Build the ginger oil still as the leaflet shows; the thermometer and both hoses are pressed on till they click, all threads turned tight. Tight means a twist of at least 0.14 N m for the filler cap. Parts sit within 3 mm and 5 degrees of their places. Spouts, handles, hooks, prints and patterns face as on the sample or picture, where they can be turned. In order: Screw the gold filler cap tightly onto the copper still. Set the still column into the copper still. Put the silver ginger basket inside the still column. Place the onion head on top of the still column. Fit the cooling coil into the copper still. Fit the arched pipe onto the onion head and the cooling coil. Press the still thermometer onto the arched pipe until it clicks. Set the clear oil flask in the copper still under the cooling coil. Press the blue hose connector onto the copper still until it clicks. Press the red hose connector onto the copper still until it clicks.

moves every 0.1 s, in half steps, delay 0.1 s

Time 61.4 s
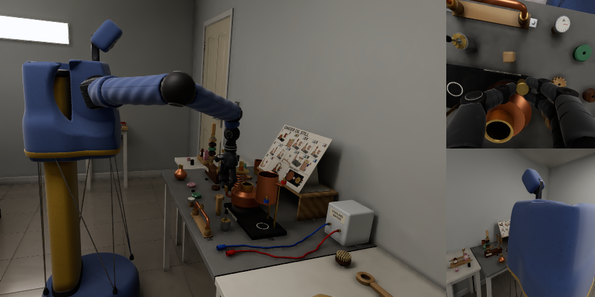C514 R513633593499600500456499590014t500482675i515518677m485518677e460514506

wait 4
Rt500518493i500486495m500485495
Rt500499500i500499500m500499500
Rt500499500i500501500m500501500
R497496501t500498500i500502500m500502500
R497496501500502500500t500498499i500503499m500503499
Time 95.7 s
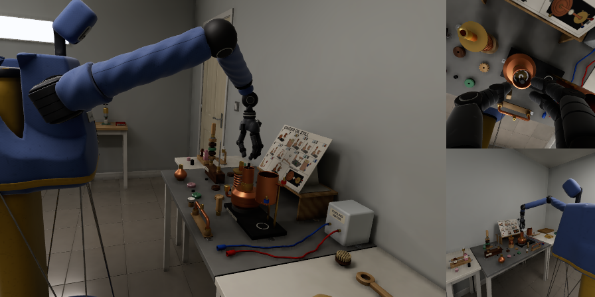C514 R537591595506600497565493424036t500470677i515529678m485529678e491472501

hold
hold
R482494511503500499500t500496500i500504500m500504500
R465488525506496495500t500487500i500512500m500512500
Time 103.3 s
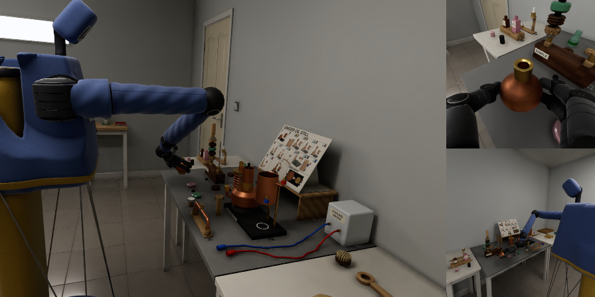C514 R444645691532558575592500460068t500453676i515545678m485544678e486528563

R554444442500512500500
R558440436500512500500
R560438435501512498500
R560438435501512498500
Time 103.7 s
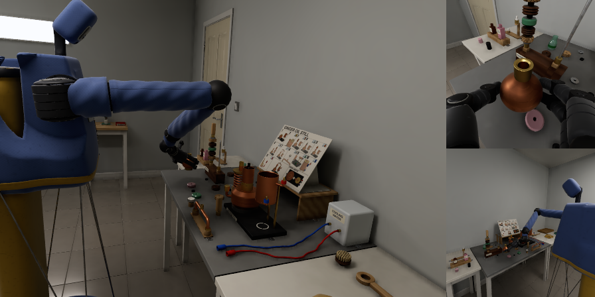C514 R458633677539557572588500452068t500453676i515545678m485544678e492520549

R560438435501512498500
R560440437501514498500
R560438437500514500500
R558440437500514500500
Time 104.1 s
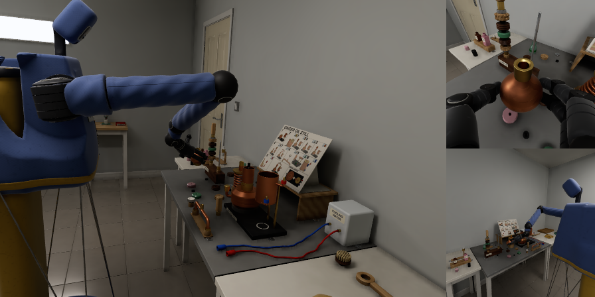C514 R471620662546556569583500444068t500453676i515545678m485544678e497511533

R560438435501514498500
R560438437501512498500
R560438437501512498500
R560438437501514498500e498450428
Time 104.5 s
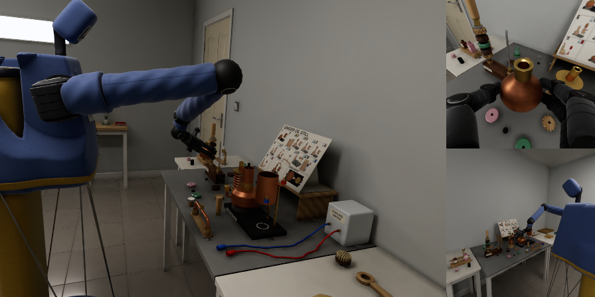C514 R485607648552555565578500437068t500453676i515545678m485544678e500501516

R560438437501514498500
R560438437498514499500
R560438437500514500500
R560438437501514498500e489462421
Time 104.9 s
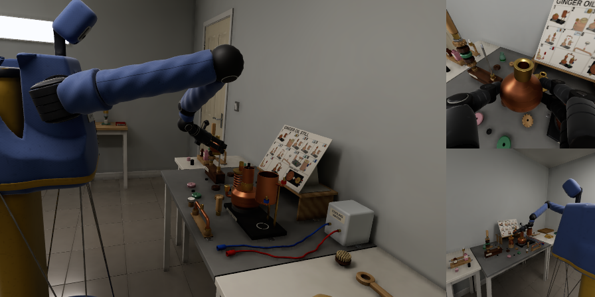C514 R499594633559554560571500430068t500453676i515545678m485544678e499491500

R563444434501514498500e487464422
R564452430501514498500
R567466429501514498500
R570478426501516498500
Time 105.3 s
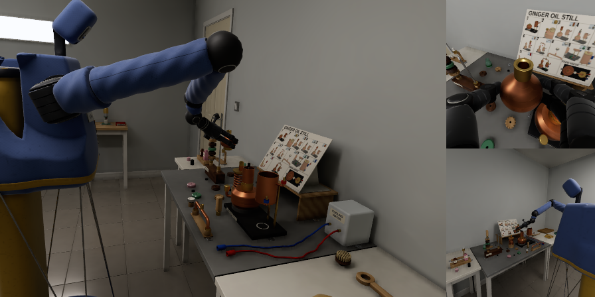C514 R513583618565553554564500423068t500453676i515545678m485544678e496483483

R572490426501516498500e491508422
R572500426501514498500e491514428
R566510431501514498500
R555516438500514500500
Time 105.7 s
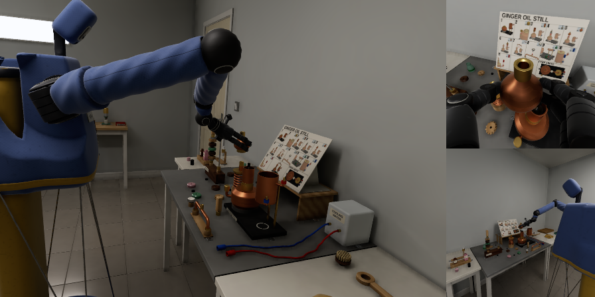C514 R529582602571552547555501417068t500453676i515545678m485544678e494484466

R539532456500510500500
R522542476
R507540490499502497500
R499532497e506524500
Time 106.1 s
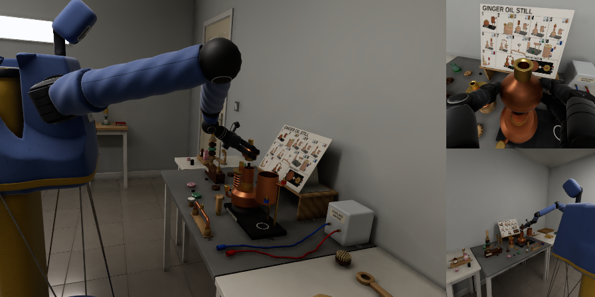C514 R537589593573552544551501414068t500453676i515545678m485544678e494491457

R497518503e504514501
R496506501
R496498501
hold
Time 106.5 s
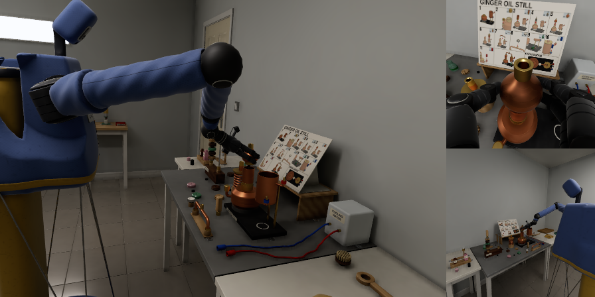C514 R537594593574552543550500413068t500453676i515545678m485544678e495494458

hold
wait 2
R495494503
R494494505
hold
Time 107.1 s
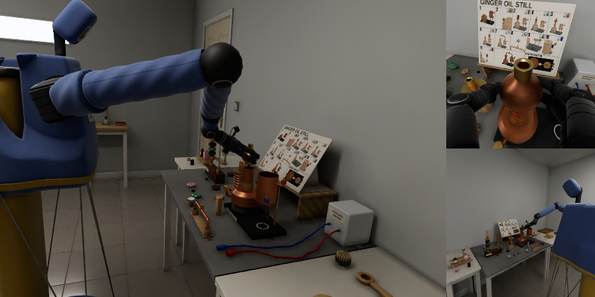C514 R537594593574552543550500414068t500453676i515545678m485544678e495494458

hold
hold
R497498501
R497502501
R499504504
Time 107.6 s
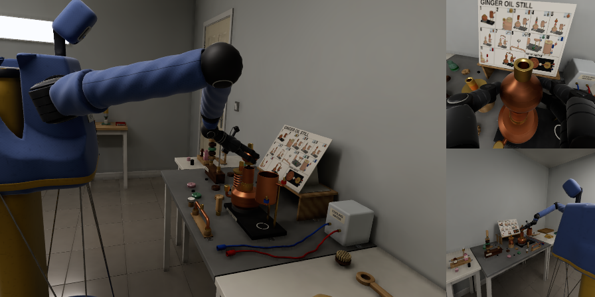C514 R537594593574552543550500414068t500453676i515545678m485544678e495494459

R498504506
R496506505
R497506503
R497506501
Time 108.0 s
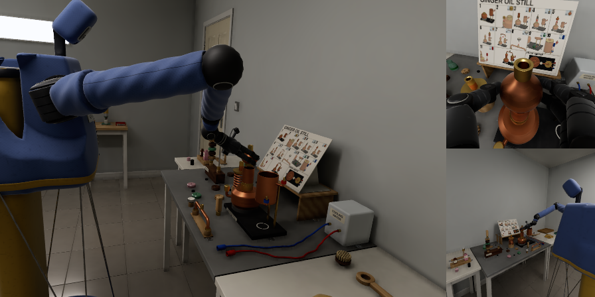C514 R537596594574552543550500414068t500453676i515545678m485544678e496495459

R497506501
R497508501
R497508501
R496508501
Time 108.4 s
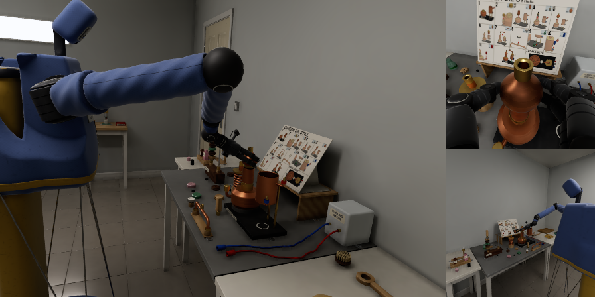C514 R537599594574552543550500413068t500453676i515545678m485544678e496497460

R496506501
R496506501
R497508501
R497510503
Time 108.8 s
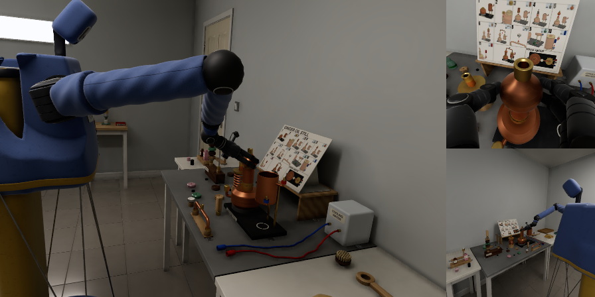C514 R537600593574552543550500414068t500453676i515545678m485544678e497499460

R497508503
R497508501
R497506501
R497508501
